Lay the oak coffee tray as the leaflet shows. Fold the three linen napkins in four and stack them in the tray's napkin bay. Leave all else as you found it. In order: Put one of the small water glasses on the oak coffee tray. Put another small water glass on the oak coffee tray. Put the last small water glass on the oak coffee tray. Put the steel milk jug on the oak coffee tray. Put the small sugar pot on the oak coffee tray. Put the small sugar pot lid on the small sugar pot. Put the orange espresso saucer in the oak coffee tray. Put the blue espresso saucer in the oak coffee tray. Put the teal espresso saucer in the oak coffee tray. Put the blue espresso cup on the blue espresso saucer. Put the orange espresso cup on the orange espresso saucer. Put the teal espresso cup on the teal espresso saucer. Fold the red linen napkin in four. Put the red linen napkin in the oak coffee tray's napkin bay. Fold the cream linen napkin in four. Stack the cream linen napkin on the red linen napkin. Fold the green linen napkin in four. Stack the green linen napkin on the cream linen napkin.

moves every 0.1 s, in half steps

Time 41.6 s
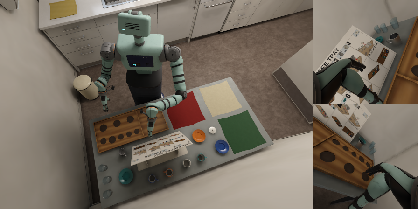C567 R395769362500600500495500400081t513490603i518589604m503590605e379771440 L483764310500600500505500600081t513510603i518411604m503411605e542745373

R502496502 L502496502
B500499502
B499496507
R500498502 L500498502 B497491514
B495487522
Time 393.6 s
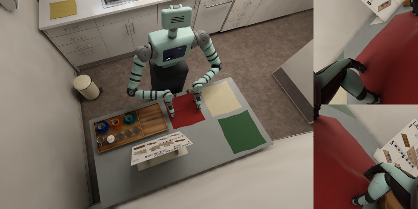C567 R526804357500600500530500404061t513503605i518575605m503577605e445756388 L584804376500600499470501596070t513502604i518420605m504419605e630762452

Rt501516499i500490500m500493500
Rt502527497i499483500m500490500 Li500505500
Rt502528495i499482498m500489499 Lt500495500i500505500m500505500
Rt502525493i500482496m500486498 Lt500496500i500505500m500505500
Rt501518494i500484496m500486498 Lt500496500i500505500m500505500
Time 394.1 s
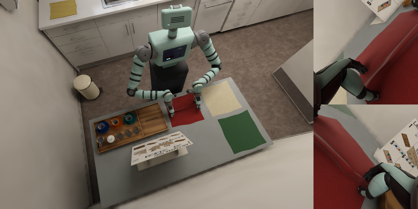C567 R526805357500600500530500404016t514531601i517556604m503564604e445756388 L584804376500600499471501596057t513495605i518427605m504424605e630762452

Ri500488497m500488499 L500502502t500496500i500505500m500505500
Rt498486505i500507503m500502502 Lt500495500i500505500m500505500
R500500502t498484505m500500502 Li500505500m500505500
Rt498485505m500499502 Lt500495500i500505500m500505500
Rm500498502 Lt500495500i500505500m500505500
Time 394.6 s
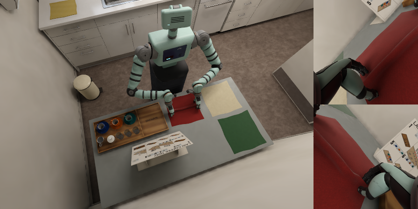C567 R526805358500600500530500404017t513526603i517554604m503556604e445756388 L584804376500600499471501596047t513492604i518434605m504430605e630761452

Rm500497501 Li500505500m500505500
Rm500496501 Lt500495500i500505500m500504500
Rm500496500 Li500505500m500504500
R498504502m500495500 Lt500495500i500505500m500504500
Rm500495500 Lt500495500i500505500m500504501
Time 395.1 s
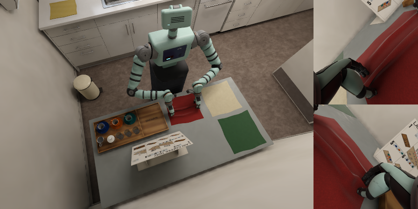C567 R526804357500600500530500405018t513524604i517557605m503551605e445756387 L584804376500600499471500596037t512487604i518440605m504436605e630761452

R498502502 Li500505500m500504501
Rm500495500 Lt500495500i500505500m500504500
Rm500495500 Lt500495500i500505500m500505500
Rm500495500 Lt500495500i500505500m500505500
Rm500495500 Lt500495500i500505500m500504500
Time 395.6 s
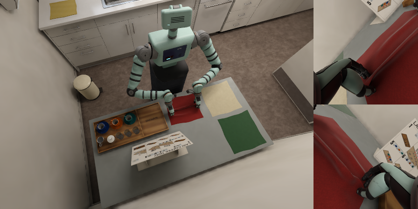C567 R526804357500600500530500405015t513523604i517557605m503544605e445756387 L584804376500600500471500596025t512482605i518447605m504443605e630761452

R500504502m500495500 Lt501495500i500505500m500505500
Rm500495500 Lt501494500i500505500m500505500
Rt500507499i500497500m500499499 Lt500494500i500506500
R498502502t501518495i500490497m501497497 L500502500t500494500i500506500m500505500
Rt503527490i500484495m501494495 Lt500494500i500506500m500505500
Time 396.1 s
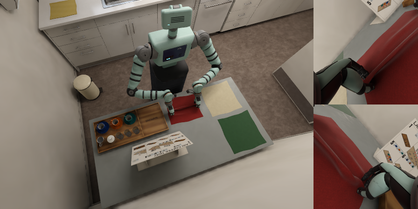C567 R526804358500600500530500404007t513527604i517554605m504540604e445756388 L584804376500600500471500596011t512476605i518454606m504449605e630761451

Rt503524490i500485495m501493496 Lt500494500i500506499
R500502500 Lt500494499i500506498m500505500
Rm499491496 Lt501493499m499505500
Rt501520491 Lt501493500
R500502502i499491497m498490496 Lt500499500m500505500
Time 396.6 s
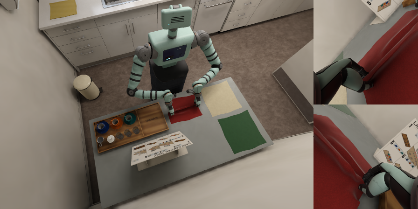C567 R526805357500600500530500405000t514532603i518547603m504540604e445756388 L584804376500600500471500596000t512471605i518459605m503457605e630761451

Rt502521491m500490496 Lm500505500
Ri499490496m501489495 Lt500493498i499502499m500502499
Ri499490496 Lt502482494i498508496m500503497
Rt502522490i499489496 Lt503473489i498514493m501505496
Rt502523489i499489495 Lt504471486i498517491m501507495
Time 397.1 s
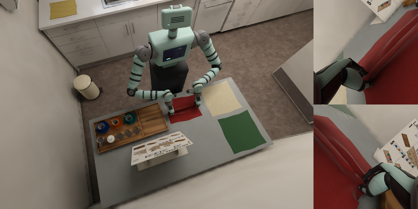C567 R526804358500600500530500405000t514532603i518547604m503539605e445756388 L584804376500600500471500596000t512468605i517458605m503459605e630761451

Ri499488495
hold
hold
L500502502
hold
L500504502
hold
L500502502
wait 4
L500504500
hold
L500502502
hold
hold
hold
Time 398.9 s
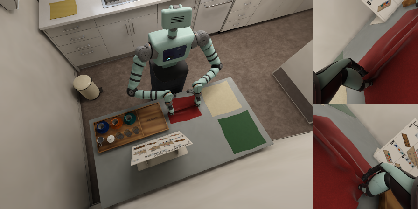C567 R526804358500600500530500405000t515532603i519547604m503538604e445756388 L584804376500600499471500596000t513467604i518458605m503459604e630762452

hold
hold
L500504502
hold
Lm501508496
L500502502
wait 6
R498500502498500498500t501520491i498491496m501495497
R498496502t499503498i498503500m500509501
R497492504t498484502i499517502m500521502
R499488504t498477502i500522502m500527501
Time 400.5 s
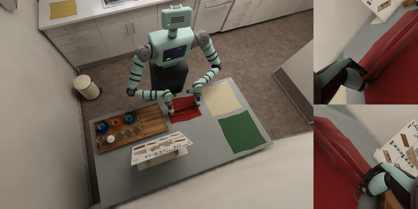C567 R526804358501600499530499405003t514532603i518551604m502546605e444756388 L584804375500600500471500596000t513467604i518458605m503459605e630762452

R499488504t498475502i500520501m501520500 L502504502
R499488506t499486500i500510500m501515499
R499490508
R501494506
R501498506
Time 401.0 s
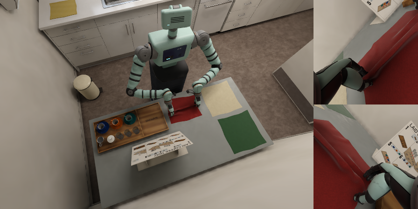C567 R526802359501600499530499405048t512509605i518570605m503569605e444756388 L584804376500600500471500596000t513467604i518458605m503459605e630762452

R499498506
R499498506
R499498508
R500498508
R501498506
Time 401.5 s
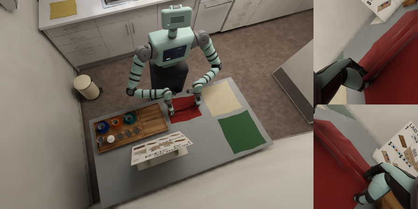C567 R525802360501600499530499404049t512509605i518570605m503570605e443756389 L584804376500600500471500596000t513467604i518458605m503459605e630762452

R499498506
R499496506
R499496506
R499498506
R499498508
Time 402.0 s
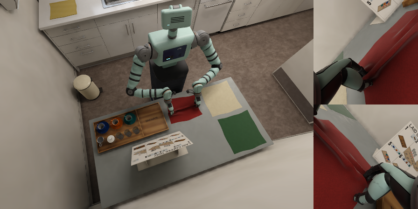C567 R525802362501600499530499404049t512509605i518570605m503570605e443757389 L584804376500600500471500596000t513467604i518458605m503459605e630762452

hold
R501498504
hold
hold
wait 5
R502498500500506500500
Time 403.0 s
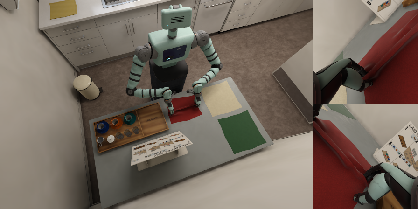C567 R525802363501600499530499405049t512509605i518570605m503570605e443757390 L584804376500600500471500596000t513467604i518458605m503459605e630762452

R504498501500512500500
R504498501500518500500
R506498501500522500500
R506498501498522502500
R504500501498520502500e525516509
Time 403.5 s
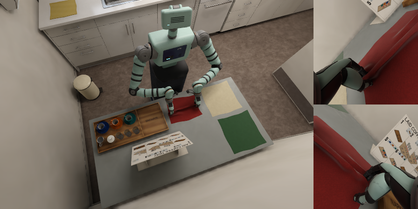C567 R526802362500600499513499401049t512509605i518570605m503570605e448762393 L584804376500600500471500596000t513467604i518458605m503459605e630762452

R504504501500514500500
R502508500500508500500
hold
hold
hold
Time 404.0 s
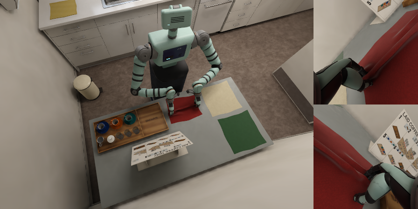C567 R527803362500600499506499400049t512509605i518570605m503570605e451764394 L584804376500600500471500596000t513467604i518458605m503459605e630761452

R500500500
R500502500
R500502502
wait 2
R502498500
R502500500
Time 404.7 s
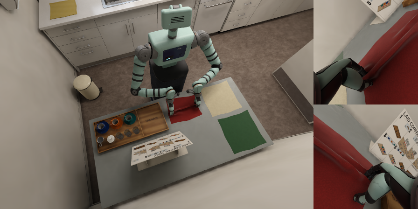C567 R527804362500600499506499400049t512509605i518570605m503570605e451764394 L584804376500600500471500596000t513467604i518458605m503459605e630761452

hold
R500500502t501500500
hold
hold
Rt501501500
Rm501499500
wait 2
R500502502t501505500i500495500m500495500
R499500504
R499500508i500495500m499495500
R500500508t500505500i500495500m500495500
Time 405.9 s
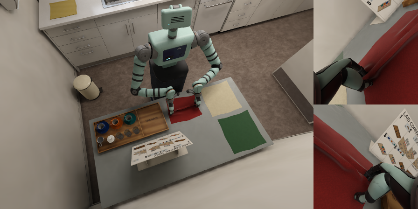C567 R527804363500600499506499400041t513512604i518565606m504565605e450764394 L584804376500600500471500596000t513467604i518458605m503459605e630761452

R500502508t500504500i500495500m500495500
R500502508t500504500i500495500m500495500
R500502508t500504500i500494500m500495500
R500500508t500504500i500494500m500495500
R499502508i500494500m500495500
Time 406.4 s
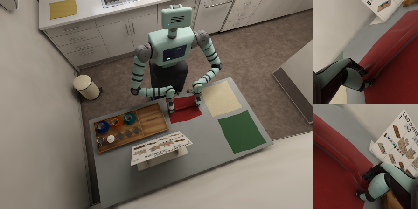C567 R527804365500600499506499400028t512518604i518558606m504558605e450765395 L584804376500600500471500596000t513467604i518458605m503459605e630761452

R499502508t500504500i500494500m500495500
R500502510i500494500m500495500
R500502510t500503500i500494500m500495500
R500502510t500503500i500494499m500495500
R500502508t500504500i500494499m500495500
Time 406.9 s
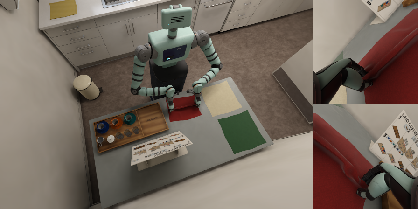C567 R526804366500600499506499400015t512523604i518550606m504551605e450766396 L584804376500600500471500596000t513467604i518458605m503459605e630761452

R500502508i500494500m500495500
R500502510t500503500m500495500
R498502510t500503500i500495500m500495500
R499502508t500504500i500494499m500495500
R499502506t500504500i500494499m500496500
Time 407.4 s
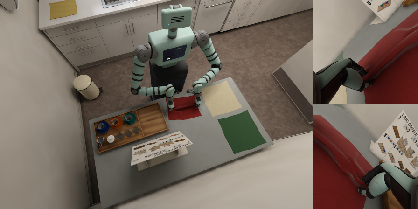C567 R526804368500600499506499400004t512527604i518543606m504543605e450766397 L584804376500600500471500596000t513467604i518458605m503459605e630761452

Rt500504500m500496500
Rt500505500i500496499m500496500
Rt500503500i500498500m500499500
Rt501512496i499492496m500496498
Rt502523491i497485493m501493496
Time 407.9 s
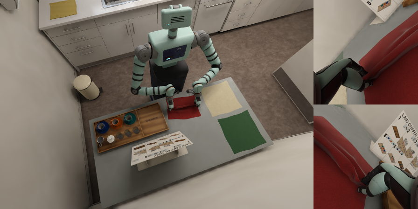C567 R526804368500600499506499400000t513527605i519539605m503541605e450767397 L584804376500600500471500596000t513467604i518458605m503459605e630761452

Rt503530486i496481489m501490494
Ri496482490
hold
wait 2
R500502502m502490495 L500502502
R500496502502498500500 L500496502
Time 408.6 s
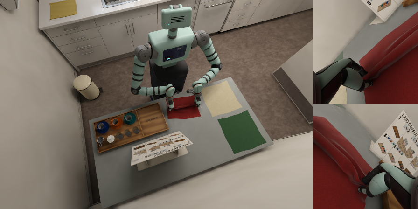C567 R526804368500600499506499400000t512528605i518540605m502541606e450767397 L584804376500600500471500596000t513467604i518458605m503459605e630761452

R500490502 L500490502
R500480502500496500500 L499478504500502500500
R499472504500494500500 L499470508500504500500
R499466504502492500500 L496466511502504500500
R497464504504492501500 L496462511504502499500
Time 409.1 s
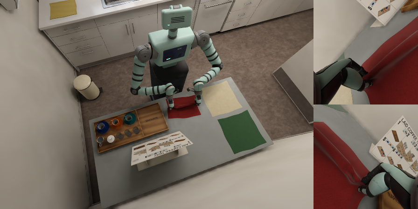C567 R526798368500600501512501401000t512528605i518540605m503541606e450766397 L583798377500600501473499596000t513467604i518458605m503459605e631761452

R497464504504492501500 L497462514504500499500
R497466506504492501500e500490488 L497464516504498501500
R497464506504494501500 L495466515504498503500
R497464504506494501500 L495464515506498501500
R497464504506492501500 L495464517506498501500
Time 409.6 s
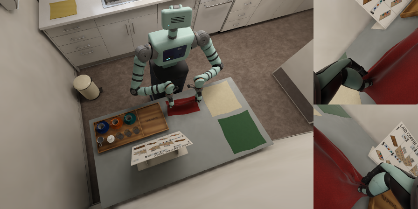C567 R526789369499600505519505402000t512528605i518540605m503541606e450764394 L582788381498600505472495596000t513467604i518458605m503459605e631760450

R495464505504492503500 L495464517504498501500e502492490
R495464505504494503500 L495464517504498501500e502492488
R497464504504494501500 L497464518506498501500
R497464504506492501500 L497466518506498501500
R497464506506492501500 L495466515504498501500
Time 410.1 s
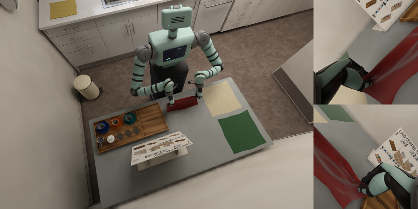C567 R525779370497600510525510404000t512528605i518540605m503541606e451762392 L581779386497600509470490595000t513467604i518458605m503459605e631758448

R497464506504494501500 L495464515504498501500
R497464506504494501500 L495464517506498501500
R497470506504494503500e499472471 L495470515
R497474504504494503500e494466468 L498474512504500501500
R497478504504496501500e493470474 L498480510
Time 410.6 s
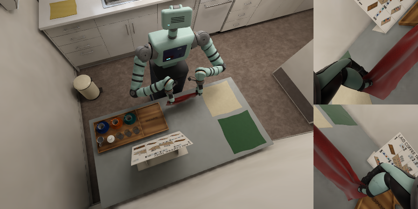C567 R524771371495599513531513406000t513528605i518540605m503541606e451756385 L580771389496599512469487594000t513467604i518458605m503459605e632754443

R498484502e494476480 L497486507502498500500
Re496486489 L499492506502498500500
R500496502
L500496502
hold
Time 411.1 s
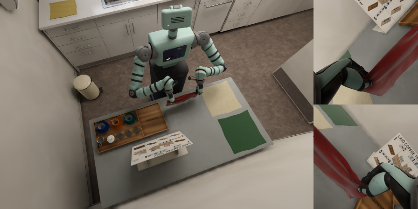C567 R524770371495599513531514406000t513528605i518540605m503541606e450753383 L580770390496599513468486594000t513467604i518458605m503459605e634752442

hold
hold
hold
hold
hold
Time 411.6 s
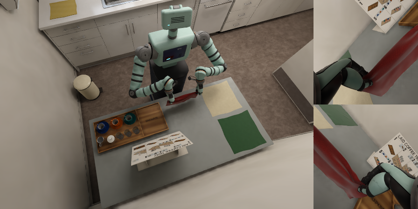C567 R524770371495599513531514406000t513528605i518540605m503541606e450753383 L580770390496599514468486594000t513467604i518458605m503459605e634752442

hold
hold
hold
hold
R500496502500498500500
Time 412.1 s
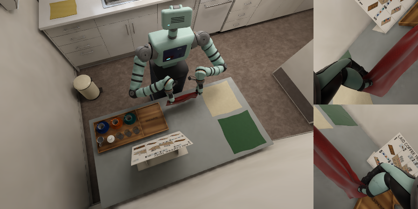C567 R524770371495599513531514406000t513528605i518540605m503541606e450753383 L580770390496599514468486594000t513467604i518458605m503459605e634752442

hold
R500496502500500500500
hold
hold
R500504502502500500500 L500502500502500500500
R500510500504500501500 L500508500504500501500
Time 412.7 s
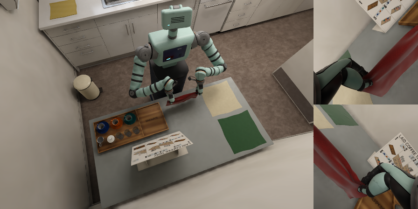C567 R524771371495599515531515406000t513528605i518540605m503542606e450753383 L580771390495599515468485594000t513467604i518458605m503459605e633752442

R501514496506500501500 L500516498506500503500
R501518496508500501500 L501520496507500503500
R501522494509500504500 L503522493509500504500
R502524490511500504500 L504524491511500504500e487516506
R503524484511498504500 L505524487511500504500
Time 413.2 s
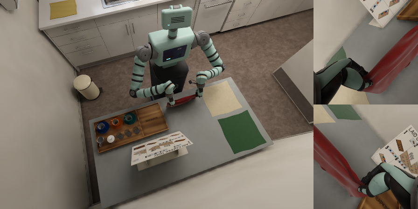C567 R524777369492597524531525408000t512528605i518540605m503541606e451755385 L581778388492597524469475592000t513467604i518458605m503459605e631756444

R505522483511498504500 L505522483509502504500
R508520481512500502500 L508520481509500504500
R506518479510500502500e518510503 L508520479512500502500
R506518477509500504500 L508520477512500502500
R506520479511500504500 L508518477509500504500t503474487
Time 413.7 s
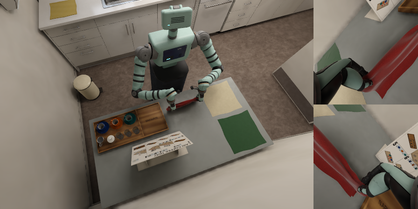C567 R526784363488593535530537412000t512528605i518540605m503541606e455757385 L583784382489593535470463588000t513467604i518458605m503459605e628757441

R506520479511500504500 L508518479509500504500
R508520479509500504500 L508520479509500504500
R508520477509500504500 L508520479509500504500
R508518477510500502500 L508518479509500504500
R506518479510500502500 L506518479511500504500
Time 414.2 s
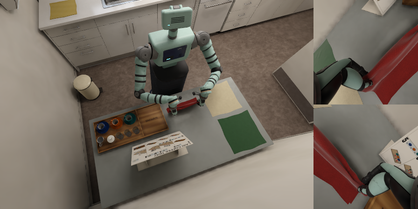C567 R529790356485588545529547417000t512528605i518540605m503541606e460757383 L585790375485588545472453584000t513467604i518458605m503459605e625757438

R506520479511500504500 L508520479512500502500
R506520479511500504500 L508520479509500504500
R506520479509500504500 L508520477509500504500
R508520479509500504500 L508520479510500502500
R506520479509500504500 L508518479510500502500
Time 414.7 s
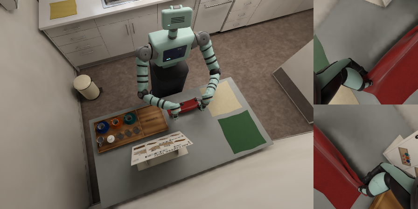C567 R531797350481582555527558423000t512528605i518540605m503542606e467755381 L588796369482582554474443578000t513467604i518458605m503459605e620756432

R506518477509500504500 L508518479509500504500
R506516477507500503500 L506516479507500503500
R508512479506500501500 L508512479506500501500
R505508483504500501500 L507508483504500501500
R504504489502500500500 L504504489504500501500
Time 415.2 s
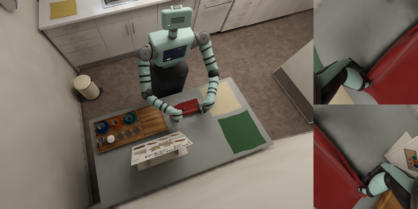C567 R533801344479577560525564427000t512528605i518540605m503542606e475753379 L590801363480577561476436573000t513467604i518458605m503459605e616753426

R501502492502500500500 L501500492
L501498496
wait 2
R500496502
hold
Rt503526489i497484492m501492495 Lt503477489i498515493m501506496
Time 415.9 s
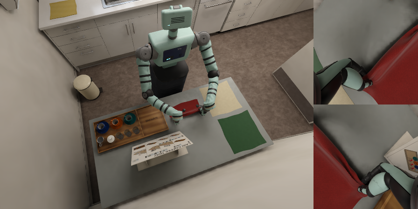C567 R533801343479577561525564428000t512528605i518540605m503542606e477752379 L590801362480577561476436573000t513467604i518458605m503459605e614752424

R500494500500502502500t502513495i499497498m501502498 L500496502500500502500t501491496i499503498m500497499
Rt500497499i500513501m500513499 L500494502t500507500i500487501m500488500
R500494502498502500500t500491500i500518501m501516500 L502494502t500513501i499487500m500488500
R500494502496500499500t500488500i499519500m501516500 L502494502498500500500t500516501i500484500m500485501
R498494500t500491501i500512500m501508500 L500494500t500511501i500491500m500491501
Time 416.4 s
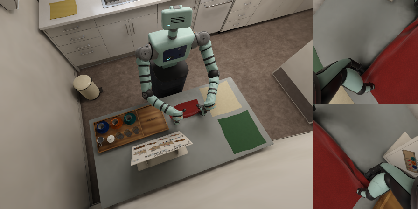C567 R533801343480577560524563426024t513521604i518557606m503558605e477752379 L590801362480577560476436573022t513478605i518443605m503444605e615752424

R500494498496500497500t500497500i500504499 L500494498496498499500t500504500
R501496496494500497500 L501496496493500497500m500499500
R501496492491500496500i500499500 L501498492491500496500
R504496489487500495500 L504496489487500495500i500501500
R505496485483500495500 L505496485483500495500
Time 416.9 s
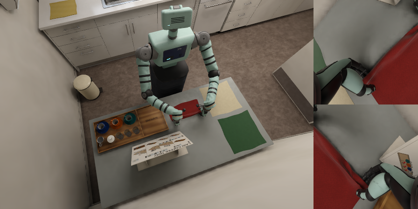C567 R534800340482583553526556421027t513520604i518559605m504559605e475752379 L591801359482583553474444579026t513480605i518441606m503441605e616753425

R505498483481500494500 L505498483481500494500
R505498483481500492500 L505496483479500494500
R505496485479500492500 L505494483479500492500
R507492485479500494500 L505494485481500492500
R505492483479500494500 L507492485481500494500
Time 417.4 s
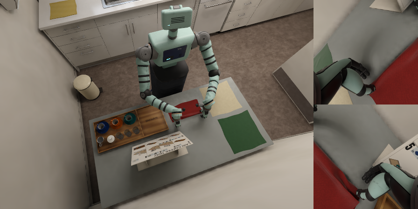C567 R536800334488593536529538412027t513520604i518559605m504559605e473753380 L593800353488592536471462588026t513480605i518442606m503441605e617754428

R505490485479500492500 L505490485479500494500
R505488487479500492500 L505488487479500494500
R504482491479500494500 L504482491479500492500
R501470496481500494500 L501470496479500492500
R498464500483500493500 L500464500481500494500
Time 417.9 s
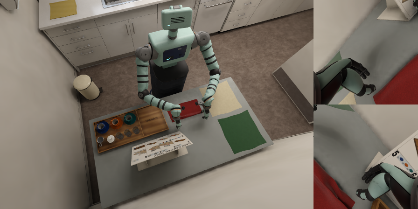C567 R537795330494598517531518407027t513520604i518559605m504559605e468755381 L594795349494598517469482593026t513480605i518442606m503441605e620755431

R499468504485500493500 L500468502485500495500
R502474502487500495500 L500474502489500496500
R500480500490500498500 L500480502491500496500
R500486502494500499500 L500488502494500499500
hold
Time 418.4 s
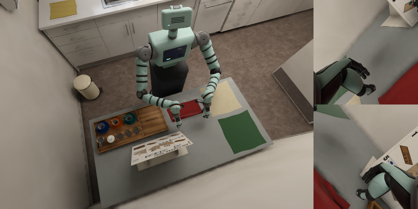C567 R537790330497600508531508405027t513520604i518559605m504559605e465755381 L595791349497600508469491595026t513480605i518442606m503441605e622756433

L500496502
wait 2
R500498508500494500500t500494500i500506500m500506500 L495496503500504500500t500505500i500494500m500495500
R501498515500488498500t500491500i500509500m500509500 L491496502498512500500t500509500i500491500m500491500
R502496521498480498500m500508500 L487496504498520500500
R503496527498474498500 L485496505498526500500
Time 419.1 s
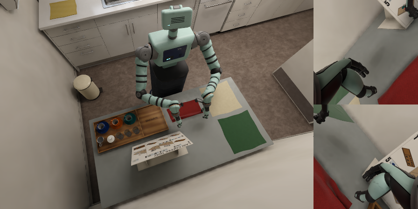C567 R538790332497600507540508409041t513513604i518566605m504566605e463756382 L593791349498600508477492597040t513487605i518434606m503434605e623756434

R504498531498470498500 L483496505496530501500
R506498534498466498500 L481498505496534501500
R506496534498464498500 L479498504498536502500
R508496534498466498500 L479496504498534502500
R506498534498466498500 L481496505496534501500
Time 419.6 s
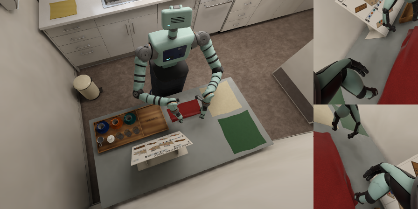C567 R540790341497600504567505426044t513511604i518568605m504568605e457756383 L588791350499600505509495599044t513489605i518433606m503432605e626754435

R505498536498464498500 L481496505496534501500
R505496536498464498500 L479498504498534502500
R505496536500466498500 L479498504498534500500
R506498534501466496500 L481496505498534500500
R506498534499466496500 L481496505498536502500
